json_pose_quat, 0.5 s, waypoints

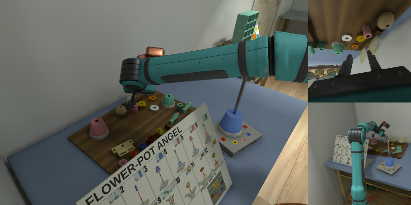R 856 158 132, 45 -50 -74, 74 67 0, 41. Base. Camera 309 607 586, 59 -56 -58, -68 -73 1
{"arm": {"position": [0.856, 0.158, 0.132], "rotation": [0.326, 0.379, 0.853, -0.148], "gripper": 0.041}, "base": [0.000, 0.000, 0.000]}

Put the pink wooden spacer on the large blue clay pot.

{"arm": {"position": [0.897, 0.168, 0.084], "rotation": [0.326, 0.395, 0.845, -0.152]}}
